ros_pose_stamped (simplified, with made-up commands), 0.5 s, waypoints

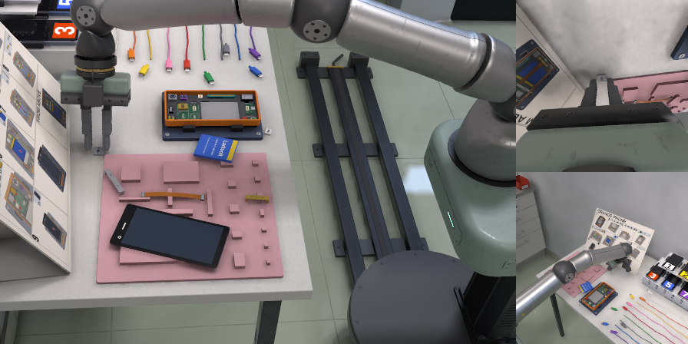R 758 -27 18, 3 42 -91, -100 7 0, 19. Camera 645 898 918, -13 -68 -72, -99 10 8
pose: {position: {x: 0.7583, y: -0.0271, z: 0.0184}, orientation: {x: -0.664, y: 0.715, z: 0.147, w: 0.158}}
gripper: {position: 0.0192}

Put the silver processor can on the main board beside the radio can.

pose: {position: {x: 0.7583, y: -0.0274, z: 0.0118}, orientation: {x: -0.667, y: 0.713, z: 0.147, w: 0.158}}
